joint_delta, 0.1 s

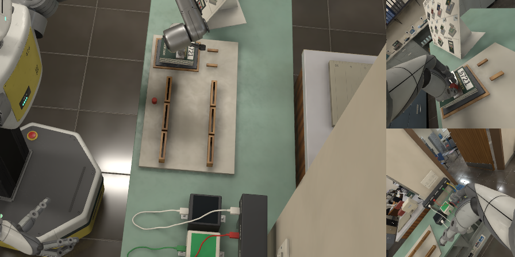R joints -8 59 65 125 -88 88 -92, 388 -430 373, 53 76 -37, 73 -64 -26, 104, tips 9 -10 133, 25 112 135, 7 113 135, -11 113 131. L joints 98 66 -113 103 -96 91 -28, 529 363 85, 0 0 -100, 16 -99 0, 12, tips 16 -34 134, 26 -62 136, 7 -63 136, -11 -46 60. Torso joints 704. Base. Camera 719 -833 1799, -4 46 -89, 97 22 7

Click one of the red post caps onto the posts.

R499497500501499500498500 L518507496504510507493510t499506500i500491499m500492500r500501503 T502 B500500500
